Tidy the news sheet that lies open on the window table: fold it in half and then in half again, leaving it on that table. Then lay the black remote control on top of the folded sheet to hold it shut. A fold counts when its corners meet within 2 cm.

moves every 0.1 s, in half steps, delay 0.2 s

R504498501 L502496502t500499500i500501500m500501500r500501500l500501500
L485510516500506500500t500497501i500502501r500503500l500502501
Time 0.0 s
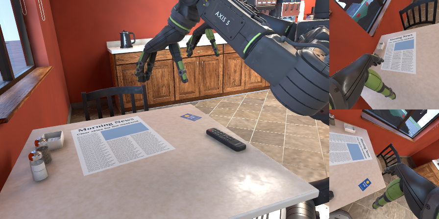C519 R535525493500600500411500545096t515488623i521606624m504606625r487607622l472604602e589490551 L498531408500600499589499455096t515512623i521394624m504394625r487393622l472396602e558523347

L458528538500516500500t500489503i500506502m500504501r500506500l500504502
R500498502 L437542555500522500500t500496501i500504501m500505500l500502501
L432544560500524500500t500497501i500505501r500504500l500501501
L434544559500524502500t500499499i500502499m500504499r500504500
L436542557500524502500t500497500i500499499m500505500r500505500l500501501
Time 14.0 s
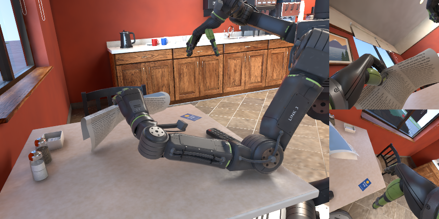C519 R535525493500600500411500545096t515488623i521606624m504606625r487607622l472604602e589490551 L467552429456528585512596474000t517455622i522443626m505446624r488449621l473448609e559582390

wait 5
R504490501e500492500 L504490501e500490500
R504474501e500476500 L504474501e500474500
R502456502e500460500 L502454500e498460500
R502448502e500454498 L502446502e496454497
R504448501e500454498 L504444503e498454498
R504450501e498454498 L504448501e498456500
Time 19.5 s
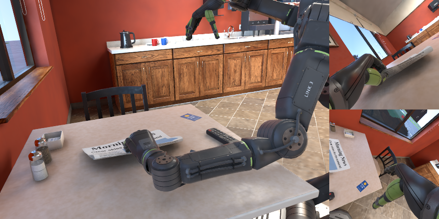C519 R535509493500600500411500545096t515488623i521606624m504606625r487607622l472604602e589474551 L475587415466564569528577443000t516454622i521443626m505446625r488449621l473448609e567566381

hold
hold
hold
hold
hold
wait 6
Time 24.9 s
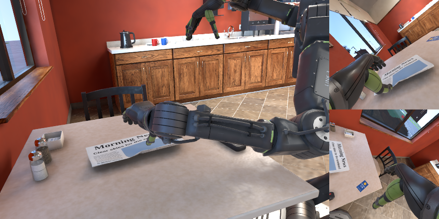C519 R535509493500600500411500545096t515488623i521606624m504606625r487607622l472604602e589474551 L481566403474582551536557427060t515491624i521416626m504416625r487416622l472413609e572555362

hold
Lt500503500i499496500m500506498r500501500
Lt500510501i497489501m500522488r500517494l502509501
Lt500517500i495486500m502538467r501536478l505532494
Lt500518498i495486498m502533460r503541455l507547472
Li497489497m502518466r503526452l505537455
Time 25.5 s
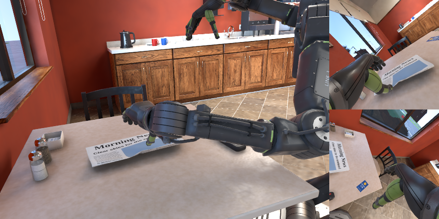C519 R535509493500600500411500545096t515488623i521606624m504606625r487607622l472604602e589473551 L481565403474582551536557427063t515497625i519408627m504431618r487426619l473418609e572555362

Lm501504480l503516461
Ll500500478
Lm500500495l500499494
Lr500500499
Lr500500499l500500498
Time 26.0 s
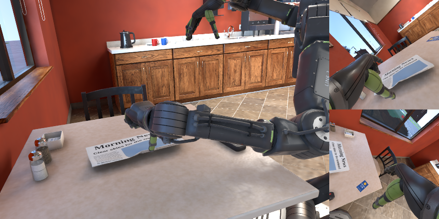C519 R535509493500600500411500545096t515488623i521606624m504606625r487607622l472604602e589473551 L481565403474582551536557427071t515512623i516394624m506456576r490460567l479462564e572555362

hold
L503500505499494496500
L506500511497480491500l501500499
L510500516496470487500
L512502516494466487500
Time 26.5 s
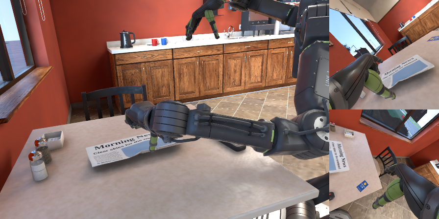C519 R535509493500600500411500545096t515488623i521606624m504606625r487607622l472604602e589473551 L481566404473583549543555429071t515512623i516394624m506456574r490460566l478461560e574556361

L510502516494466487500
L509500518496466487500
L509500518496466485500
L509502518496466485500
L509502518496468487500
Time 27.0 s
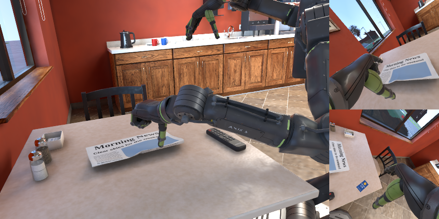C519 R535509493500600500411500545096t515488623i521606624m504606625r487607622l472604602e589474551 L484567408472589536570545444071t515512623i516394624m506456574r490460566l479461560e582555358

L509502520494468487500
L509502520494466485500
L509500518496466485500
L509502518496466485500
L507502517494466485500
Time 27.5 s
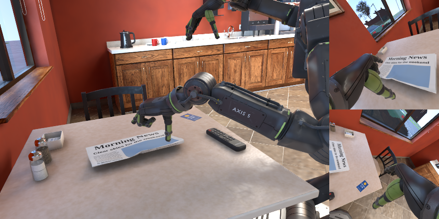C519 R535509493500600500411500545096t515488623i521606624m504606625r487607622l472604602e589474551 L485569412474593524587534464071t515512623i516394624m506456574r490460566l479461560e583557359

L507502517494466487500
L509502518494466487500
L509502518496468485500
L507500517496468485500
L507502517494466487500
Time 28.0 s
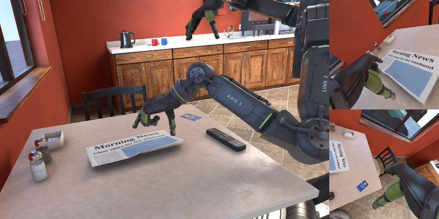C519 R535509493500600500411500545096t515488623i521606624m504606625r487607622l472604602e589473551 L487570416481597513598521492071t515512623i516394624m506456574r490460566l479461560e577562367

L507502517494466487500
L507502517494468485500
L509502518494468485500
L507504517494468485500
L508506515494468485500
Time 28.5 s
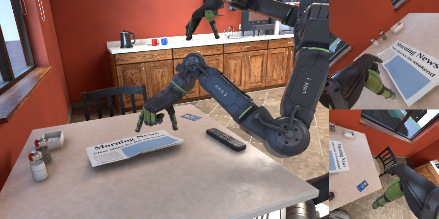C519 R535509493500600500411500545096t515488623i521606624m504606625r487607622l472604602e589473551 L489572420491600504597508522071t515512623i516394624m506456574r490460566l479461560e567564378

L506512511496474489500
L505522507
L503530505
L504534501500500500500
L502526500
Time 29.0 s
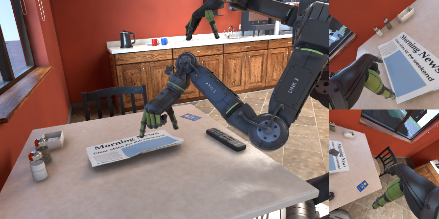C519 R535509493500600500411500545096t515488623i521606624m504606625r487607622l472604602e589473551 L491577422500600500591500542071t515512623i516394624m506456574r490460566l479461560e562566387

L502512502
hold
hold
hold
hold
hold
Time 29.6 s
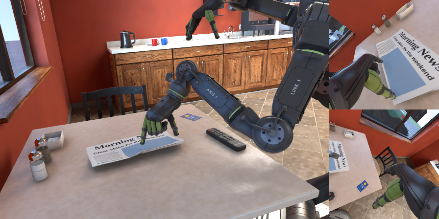C519 R535509493500600500411500545096t515488623i521606624m504606625r487607622l472604602e589473551 L491581422500600500591500542071t515512623i516394624m506456574r490460566l479461560e564567387

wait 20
L504508499e501498492
L504518499
L504524499
L504522499
L504522499
L502522500
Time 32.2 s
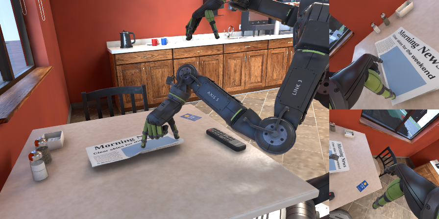C519 R535509493500600500411500545096t515488623i521606624m504606625r487607622l472604602e589473551 L491585422500600500591500542071t515512623i516394624m506456574r490460566l479461560e566568386

L502524502
L502522502
L502512500
hold
hold
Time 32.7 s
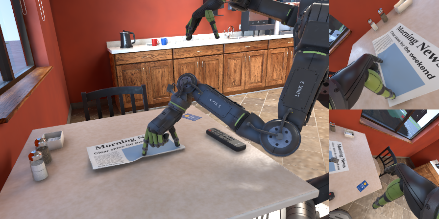C519 R535509493500600500411500545096t515488623i521606624m504606625r487607622l472604602e589473551 L491591422500600500591500542071t515512623i516394624m506456574r490460566l479461560e569569386

hold
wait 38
L502500500
L502502500
L504504501
hold
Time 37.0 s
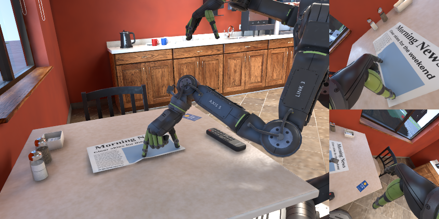C519 R535509493500600500411500545096t515488623i521606624m504606625r487607622l472604602e589473551 L491592422500600500591500542071t515512623i516394624m506456574r490460566l479461560e569569386

hold
Lt501501500
hold
Li499501500
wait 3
L502482502
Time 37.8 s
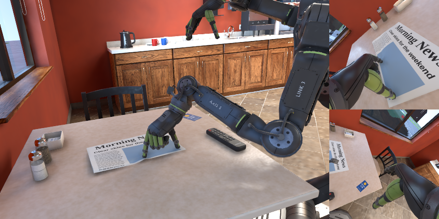C519 R535509493500600500411500545096t515488623i521606624m504606625r487607622l472604602e589474551 L491592422500600500591500542072t515512623i515395623m506456574r490460566l479461560e569569386

L500462500
L494452497
L487454494498500500500i501500500
L464460484
L444466473500500500500
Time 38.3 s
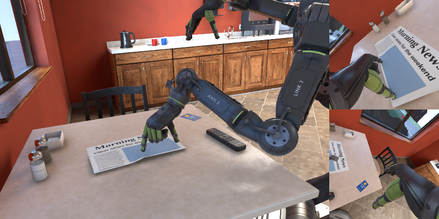C519 R535509493500600500411500545096t515488623i521606624m504606625r487607622l472604602e589474551 L490586422500600500591500542072t515513623i515395623m506456574r490460566l479461560e567568386

L429476465
L421484461
L423492462
L431498465
L447508474
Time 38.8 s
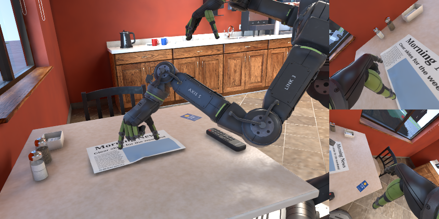C519 R535509493500600500411500545096t515488623i521606624m504606625r487607622l472604602e589473551 L472579413500600500591500542072t515513623i516395623m506456574r490460566l479461560e556562387

L463516480
L476522488
L483524491
L490524496
L496522497
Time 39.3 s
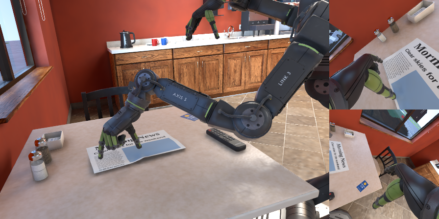C519 R535509493500600500411500545096t515488623i521606624m504606625r487607622l472604602e589473551 L460584407500600500591500542072t515513623i516395623m506456574r490460566l479461560e550557389

L502520500
L504520501
L502518500
L502518500
hold
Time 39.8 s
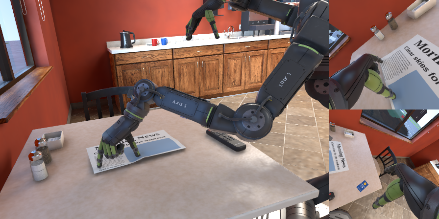C519 R535509493500600500411500545096t515488623i521606624m504606625r487607622l472604602e589473551 L459590407500600500591500542072t515513623i516395623m506456574r490460566l479461560e551558389

L504502501
hold
L502498500t500499500
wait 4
Lt499499500
L502500500i499500500
L502502500
Lt500499500i500501500
Lt500498500i500502500
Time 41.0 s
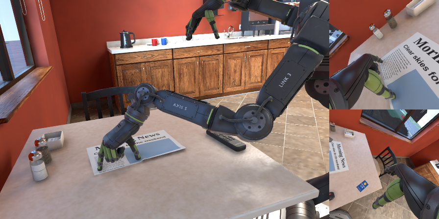C519 R535509493500600500411500545096t515488623i521606624m504606625r487607622l472604602e589473551 L459593407500600500591500542072t515512622i515394623m506456574r490460566l479461560e552559390

Lt501496501i500504501
Lt501495501i500505502
Li500507502
Li501509502
Li500509503
Li500509503
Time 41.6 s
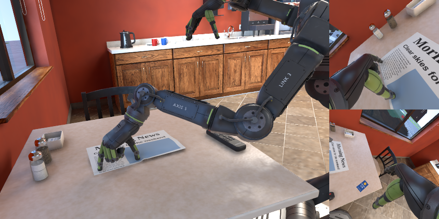C519 R535509493500600500411500545096t515488623i521606624m504606625r487607622l472604602e589473551 L459592407500600500591501542069t515510623i515396624m506456574r490460566l479461560e552559390

Li500510503
hold
Li501507501
hold
Li501504500
Li501504501
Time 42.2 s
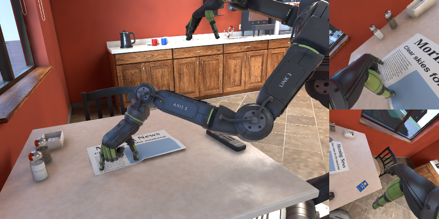C519 R535509493500600500411500545096t515488623i521606624m504606625r487607622l472604602e589473551 L459592406499600499591502542063t516508623i515403626m506456574r490460566l479461560e552559390

hold
L506494503t500497501i501508502
L506478503i501509502
L506464503t499496502i500510502
L508458503t499499501i499498500
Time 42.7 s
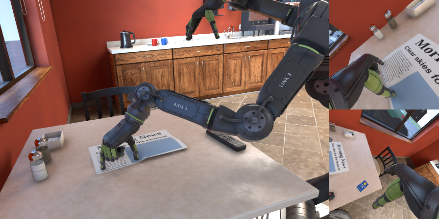C519 R535509493500600500411500545096t515488623i521606624m504606625r487607622l472604602e589474551 L459591407499600499591501542060t516507623i516407627m506456574r490460566l479461560e552559390

L519464507t499495501i499494499
L532476513500498498500t500489501i500500499m500500498r500500498l500500498
L544486517500496498500t500492500i500503498m501500500r499500500l500500499
L550492520500496500500t500497500i500500499m501500500r500500499
L553494522500494500500t500502499m500500501r500500501l500500501
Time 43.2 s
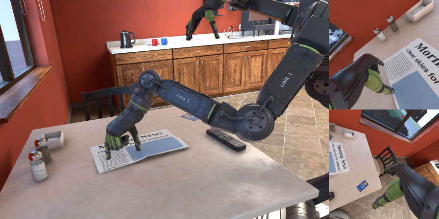C519 R535509493500600500411500545096t515488623i521606624m504606625r487607622l472604602e589473551 L464584409500600500590500543050t515498625i515409627m506456573r490460565l479461559e552559389

L553496522500494500500t500499499i500502499
L542496517t500494499
Lt500497500i500503500
Lt500486500i500512500m500500498r500499498l500500498
Lt500497500i500504500m500500501r500499500l501500500
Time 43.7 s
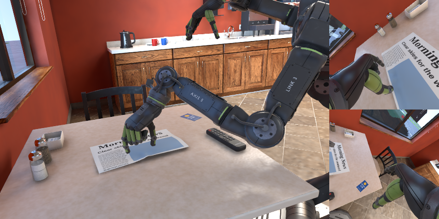C519 R535509493500600500411500545096t515488623i521606624m504606625r487607622l472604602e589473551 L476583414500600500589500546044t515494624i515413625m506456574r490460566l479461560e558564388

Lt500490499i500511499m500500498r500500499l500500498
Lt500504500i500496500m500500501r500501501l500500501
L504498501
L508508503r500500501
L511520506500502500500
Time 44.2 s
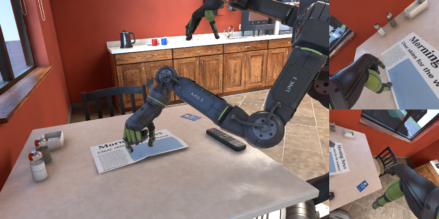C519 R535509493500600500411500545096t515488623i521606624m504606625r487607622l472604602e589473551 L476583413500600500589500546034t515487624i515420625m506456573r490460565l478461559e558564388

L513526508500504500500
L511526508500506500500
L510526504
L506524501
L502514500
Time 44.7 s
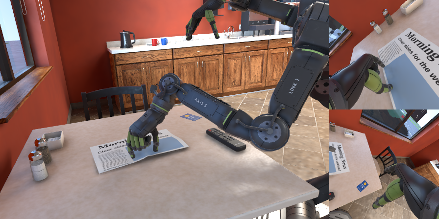C519 R535509493500600500411500545096t515488623i521606624m504606625r487607622l472604602e589473551 L478590415501600500590500543039t515491625i515416626m506456574r490460566l478461560e562566387

hold
hold
Li500499500
hold
L504504503
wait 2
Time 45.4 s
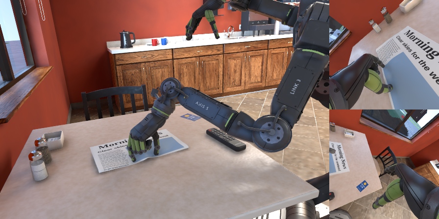C519 R535509493500600500411500545096t515488623i521606624m504606625r487607622l472604602e589474551 L478592415500600500590500544040t514491625i515416625m506456574r490460566l478461560e563567387

Lt501497500i500504500
Lt501489499i501512499m500500498r500500498l501500498
Lt502480498i502520498m500500497r500500497
L504504501t501477497i502523497m500500497l501500497
Lt502479496i502520496m500500497r500500497l501500497
Lt501488498i501511498m500500497r500500497
Lt500496500i500504500m500500498r500500498l500500499
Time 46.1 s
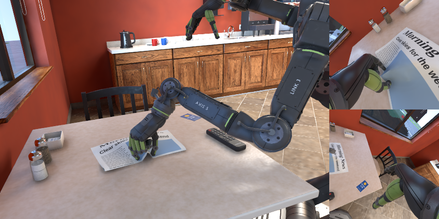C519 R535509493500600500411500545096t515488623i521606624m504606625r487607622l472604602e589474551 L478592415500600500590500543012t516473623i517435623m506456571r490460563l479461557e563567388

L502502500t499506502i499494502m500500501r500500501l500500501
Lt499513503i498487503m500500502r500500502
Lt499515503i498485503l500500502
Lt499514502i498486502m500500502r500500502l500500502
Lt500510501i499488501m500500502r500500502
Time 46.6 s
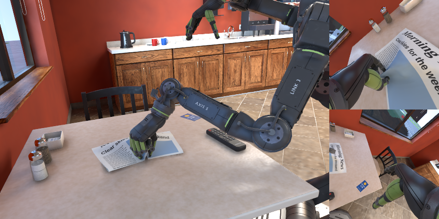C519 R535509493500600500411500545096t515488623i521606624m504606625r487607622l472604602e589473551 L478592415500600500590500544007t516469622i516437624m506456570r490460562l479461556e563567388

L504506501t500507500i499490500m500500502r500500502l500500502
Li499492500m500500502r500500502
L504504501t500494500i500503500
Lt501485499i501513499m500500499r500499499l500500499
Lt502477496i503521496m500500497r500500497l501500497
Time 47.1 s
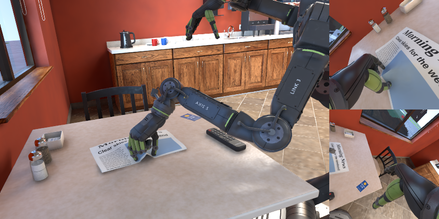C519 R535509493500600500411500545096t515488623i521606624m504606625r487607622l472604602e589474551 L478592415500600500590500543029t515483624i515423625m506457573r490460566l479461559e563567388

Lt502477495i503522495
Lt501483495i502516496m500500497r500500497l501499497
L504502501t500494499i500505499m500500497r500500497l501500498
Lt500500501i500500501m500500497l500500498
L504502501t499503502i499498502m500500497r500500497l500500498
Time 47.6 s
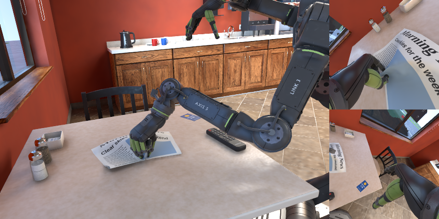C519 R535509493500600500411500545096t515488623i521606624m504606625r487607622l472604602e589474551 L478592415500600500590500544000t516461621i517443622m506457570r491460563l479461556e563567387

L504504501t499504502i499497502m500500497l500500498
Lm500499498r499499498l500499498
Lt500503501i499496501r499499500l500499500
Lt500506502i499494502m500500502r500500502l500500503
Lt500509502i499492502m500500505r500499505
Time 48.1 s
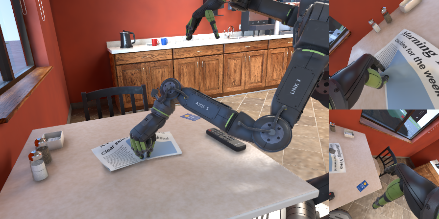C519 R535509493500600500411500545096t515488623i521606624m504606625r487607622l472604602e589473551 L478592415500600500590500543000t516463622i516443623m507456565r490459559l479460553e563567387

Lt500510502i499491502m500500504r500500504
Lt500510501i499491501m500500502r500500504l501502503
Lt500509501i499492501m500500502l500501503
L504506501i499493501r500500502l500500502
Lt500506501i499494501m500500502r500500502
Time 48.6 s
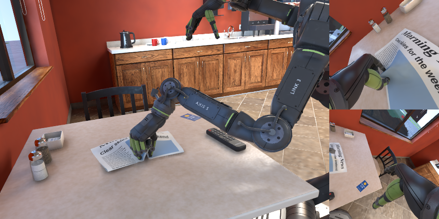C519 R535509493500600500411500545096t515488623i521606624m504606625r487607622l472604602e589474551 L478592415500600500590500544010t515471624i516436625m507456570r490460564l479461557e563567387

L504504501t500497500i499500500m500500503r500500501l500500501
Lt501488498i501509498m500500501r500500498l500500499
Lt502479495i503518495m500500497l501500497
Lt502479494i503519494r500500497
Lt501485495i502513495r500500497
L504502503t501489496i501510496m500500497r500500497l501499498
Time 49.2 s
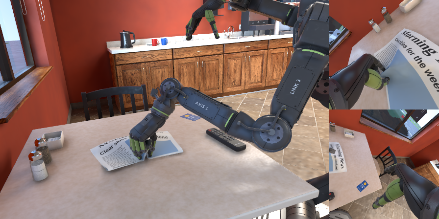C519 R535509493500600500411500545096t515488623i521606624m504606625r487607622l472604602e589474551 L478592415500600500590500543000t516461622i517444622m507456571r490460564l479461557e563567387

Li502511496m500500497r500500497l501499498
Li502510497r500500497l500500498
L504504501t501491497m500500497l500500498
Lt501493498i501508498m500500497r500499497l500500498
Lt501488496i501512496l500499498
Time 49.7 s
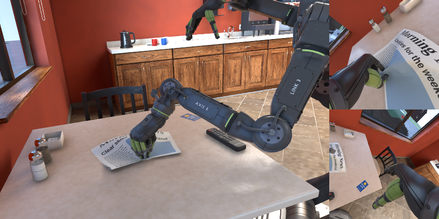C519 R535509493500600500411500545096t515488623i521606624m504606625r487607622l472604602e589473551 L478592415500600500590500544000t516460621i517444623m507456566r491460560l479460554e563567388

Lt501487495m500499498
Lt501486495i502513495r499499498l500499499
Ll500499499
Lt502485495i503514495r499499499
Lr500498499
hold
L504506503t501484494i501515494
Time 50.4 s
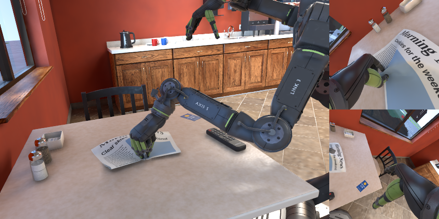C519 R535509493500600500411500545096t515488623i521606624m504606625r487607622l472604602e589474551 L478592415500600500590500544000t516460622i517445624m507455563r490458556l478459551e563567388

Li501516493
hold
hold
hold
L504482501
L504458501500498498500
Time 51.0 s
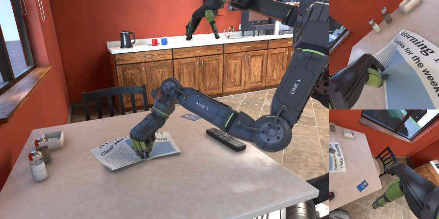C519 R535509493500600500411500545096t515488623i521606624m504606625r487607622l472604602e589474551 L478592415500600500590500544000t516460623i516445624m507455563r490457556l478459551e563567388

L502438500
L502436500500500500500
L502434500500504502500
L502434502500506502500
L502436500500506502500
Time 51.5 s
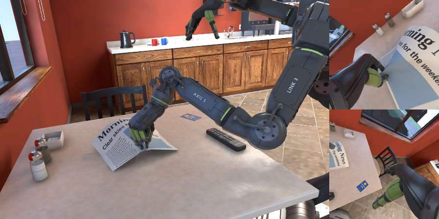C519 R535509493500600500411500545096t515488623i521606624m504606625r487607622l472604602e589473551 L478582415501600500590499544000t516459623i516445624m507455563r490457556l478459551e559564388

L502436500499506504500
L502438502497506504500t502484493
L501442504499508504500
L501452508501518506500
L500462512503528509500
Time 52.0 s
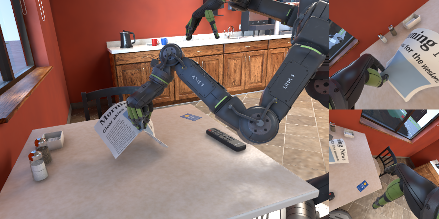C519 R535509493500600500411500545096t515488623i521606624m504606625r487607622l472604602e589473551 L478565415498600499592502539000t516459623i516445624m507455563r490457556l478459551e553560387

L500470514502534510500
L499474516502536510500e508494475
L498476516502536512500
L498476516502534512500
L497476518504534511500
